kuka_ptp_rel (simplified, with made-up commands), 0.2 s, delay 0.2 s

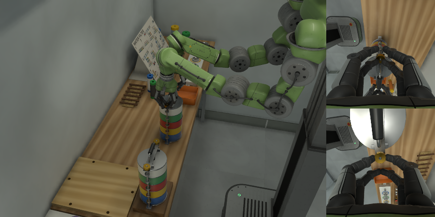R joints -13 14 49 52 116 152 133, 566 -89 259, 0 0 -100, 100 -8 0, 18, tips 17 -17 146, 18 17 146, -18 5 141, -18 -5 142. L joints -13 11 65 34 127 140 -42, 573 83 273, 2 -2 -100, 100 -1 2, 6, tips 18 11 147, 18 -11 147, -18 -11 147, -18 10 147. Torso joints 848. Base. Camera 294 1244 1224, 19 -75 -63, -97 -24 -1

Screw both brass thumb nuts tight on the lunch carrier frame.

R: PTP_REL {A1 -0.31, A2 -0.04, A3 -1.13, A4 1.68, A5 -1.46, A6 1.40, A7 5.68}
R: GRIP(2.0)
L: PTP_REL {A1 0.08, A2 0.10, A3 -0.12, A4 -0.03, A5 0.09, A6 -0.07, A7 -0.02}
L: GRIP(6.2)
